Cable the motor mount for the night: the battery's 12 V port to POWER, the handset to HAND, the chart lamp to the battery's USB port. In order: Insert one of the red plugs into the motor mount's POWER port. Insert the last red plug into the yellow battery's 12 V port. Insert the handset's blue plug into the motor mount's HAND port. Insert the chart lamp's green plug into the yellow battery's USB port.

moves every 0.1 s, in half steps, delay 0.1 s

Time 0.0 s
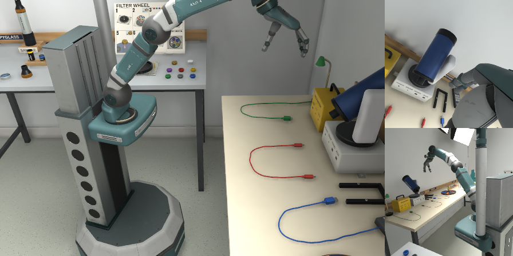C535 R568608510500600499594500466096t515488623i521606624m504606625e467600543

hold
Rm500498500
Ri498500500m500481499
Ri496500500m500456485
Ri495500500m501444462
Ri496500500m502456456
Rm502480467
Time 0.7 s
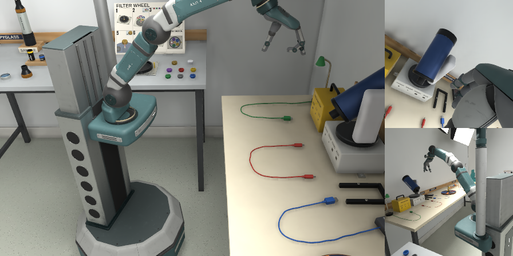C535 R568608510500600499594500466074t515488623i517605624m505549593e467600543

Rm501495485
Rm501498493
Rt500501501i500498501m500500495
R491502484498502501500t500511502i500484500
R479506456497504502500t500512502
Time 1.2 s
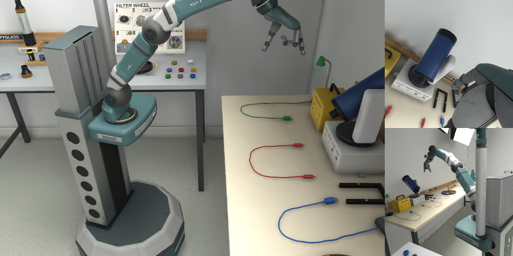C535 R568608509500600499594500466068t515489623i516601625m506544575e467600542

R462510429495506503500t500514501
R449512409493508505500i500490487
R431516392493512505500i500488484
R416520376492514506500t500501497i501490485
R394524366491514509500t500505493i501491493
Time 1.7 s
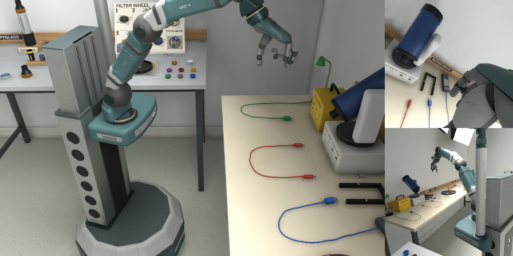C535 R553612484495600494590502457042t515504624i516578610m506544574e458596537

R375526363490516510500t500510486i500497498
R356530364491516511500t500511484i500495500
R337534368492518513500t500510487
R319538378492518513500t501509494
R300542389490520514500t500501501i501496499m500500499
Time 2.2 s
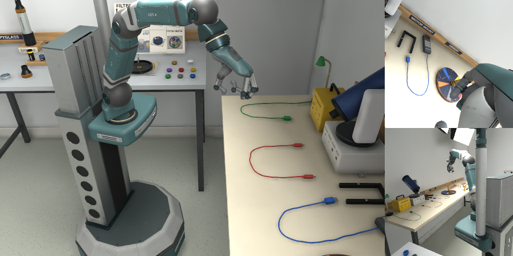C535 R515621450484598488582507444024t516519607i517571608m506544574e442590535

R285546409491520516500t501507498i502490496m500500497
R279548428494520516500t500500499i500498499m500499500
R275550450495520518500t501507497i501496499m500500499
R271554470498520518500t501500500i499506502m500500502
R274554495498520518500
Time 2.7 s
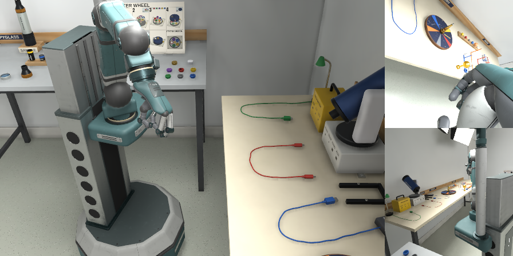C535 R459634434469594488569514429015t517524606i518566606m506544573e426586543

R282556516500520517500t500498500
R294556537501518516500
R307556552501518516500
R323554565503518515500
R342550574505516514500
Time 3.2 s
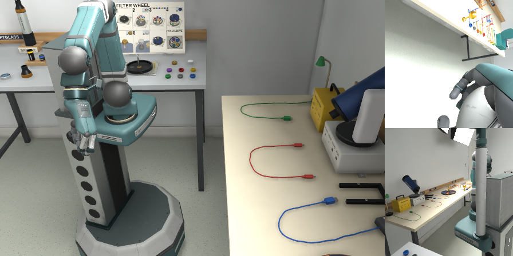C535 R408648445455589495554523419020t517523606i517571607m506544574e420584556

R361548578506514513500
R378546580505514511500
R397542579504512509500
R415538574504510509500
R434530563505510507500
